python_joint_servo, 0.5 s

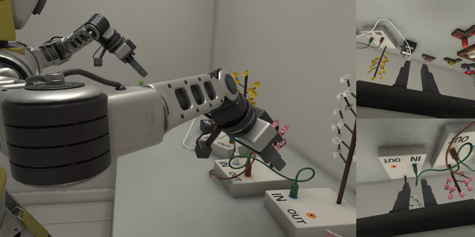R joints 107 73 -106 111 -115 53 -135, 542 -334 139, 71 4 -70, -6 100 0, 25. L joints 89 71 -61 134 -110 88 -121, 433 250 228, 71 -3 -71, 4 100 0, 25. Torso joints 360. Base. Camera 152 -779 385, 36 89 -29, 93 -37 4
right.servo_j([1.870, 1.271, -1.847, 1.938, -2.015, 0.923, -2.357])
right.gripper.move(0.025)
left.servo_j([1.549, 1.231, -1.061, 2.346, -1.914, 1.529, -2.119])
left.gripper.move(0.025)
torso.move(0.360)
base.move(0.000, 0.000, 0.000)

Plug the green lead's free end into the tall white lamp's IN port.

right.servo_j([2.022, 1.400, -1.714, 2.090, -1.842, 1.166, -2.442])
left.servo_j([1.550, 1.231, -1.061, 2.346, -1.914, 1.529, -2.119])
